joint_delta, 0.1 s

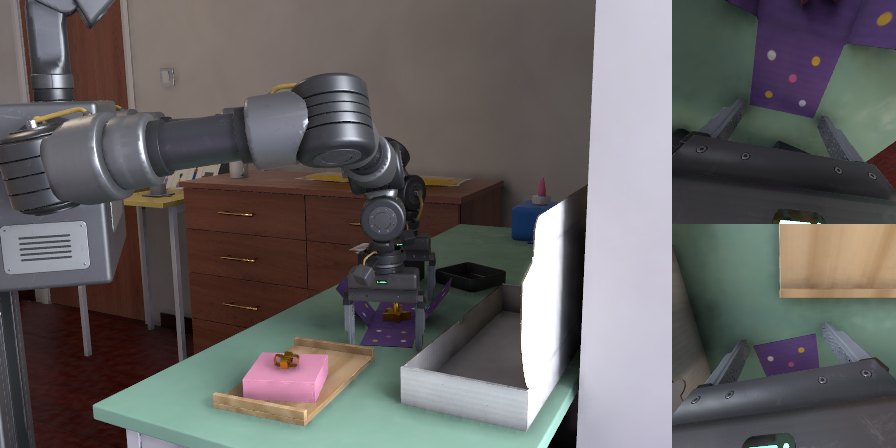R joints 100 21 -116 93 -68 9 96, 550 -186 12, 0 0 -100, -90 43 0, 102. L joints 97 -12 -139 39 -58 42 36, 667 64 12, 0 0 -100, -91 42 0, 101. Torso joints 621. Base. Camera 231 -1219 413, 22 96 -19, 97 -23 -2

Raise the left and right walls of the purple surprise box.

R497499499494501502495501 L495495491489502509499501 B500500500
